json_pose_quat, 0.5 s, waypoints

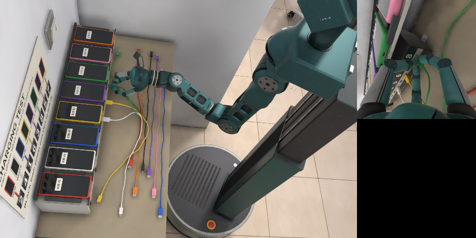R 584 65 70, 77 33 -54, -51 -19 -84, 6, tips 0 -4 146, 13 8 151, -14 8 151. Base. Camera 205 733 1228, 7 -49 -87, -89 -41 17
{"arm": {"position": [0.584, 0.065, 0.070], "rotation": [0.402, -0.726, 0.495, -0.257], "gripper": 0.006, "thumb": [0.000, -0.004, 0.146], "index": [0.013, 0.008, 0.151], "middle": [-0.014, 0.008, 0.151]}, "base": [0.000, 0.000, 0.000]}

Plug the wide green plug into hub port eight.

{"arm": {"position": [0.596, 0.070, 0.069], "rotation": [0.403, -0.725, 0.495, -0.257], "gripper": 0.000, "thumb": [0.000, -0.003, 0.146], "index": [-0.002, -0.001, 0.143], "middle": [0.001, -0.001, 0.143]}}
